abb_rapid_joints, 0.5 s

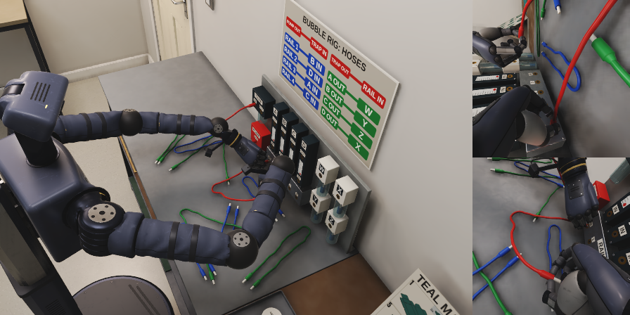R joints 78 49 -80 78 99 -72 -25, 571 -268 67, -28 -12 -95, 57 78 -26, 1, tips 17 35 106, 19 56 108, 6 45 63, -10 43 56, -22 42 51. L joints 69 -1 -74 43 96 -34 -99, 718 -126 38, 70 -20 -68, 28 96 0, 0, tips 16 -37 124, 17 -56 125, 6 -45 63, -10 -43 56, -22 -41 51. Torso joints 673. Base. Camera -78 -871 1157, 47 53 -71, 75 -66 0
T_ROB_R: MoveAbsJ [77.7,49.4,-80.3,77.6,99.2,-72.4,-25.0], vmax, fine, tool0;
T_ROB_R: g_MoveTo 1.0;
T_ROB_R: Set_thumb [17.1,34.6,106.3];
T_ROB_R: Set_index [18.5,56.1,107.9];
T_ROB_R: Set_middle [6.4,45.1,63.0];
T_ROB_R: Set_ring [-10.5,42.9,56.0];
T_ROB_R: Set_little [-21.9,42.2,50.9];
T_ROB_L: MoveAbsJ [68.9,-0.5,-74.5,43.0,95.9,-33.8,-99.1], vmax, fine, tool0;
T_ROB_L: g_MoveTo 0.0;
T_ROB_L: Set_thumb [15.6,-37.0,123.9];
T_ROB_L: Set_index [16.6,-55.8,125.3];
T_ROB_L: Set_middle [6.5,-44.8,62.8];
T_ROB_L: Set_ring [-9.8,-42.9,56.3];
T_ROB_L: Set_little [-21.8,-41.4,51.4];
Set_torso [672.8];
Set_base [0.0,0.0,0.0];

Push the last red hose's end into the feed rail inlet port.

T_ROB_R: MoveAbsJ [77.7,49.4,-80.3,77.6,99.2,-72.4,-25.1], vmax, fine, tool0;
T_ROB_R: g_MoveTo 0.3;
T_ROB_R: Set_thumb [17.1,41.6,102.5];
T_ROB_R: Set_index [19.5,49.9,103.9];
T_ROB_R: Set_middle [6.4,45.2,62.9];
T_ROB_R: Set_ring [-10.7,43.1,55.9];
T_ROB_R: Set_little [-21.5,42.2,50.7];
T_ROB_L: MoveAbsJ [68.8,0.4,-75.2,44.9,94.8,-33.0,-97.2], vmax, fine, tool0;
T_ROB_L: Set_thumb [15.6,-41.0,122.9];
T_ROB_L: Set_index [17.3,-51.9,123.9];
T_ROB_L: Set_ring [-9.9,-43.2,56.2];
T_ROB_L: Set_little [-21.2,-40.6,52.0];
Set_base [0.1,0.0,0.0];
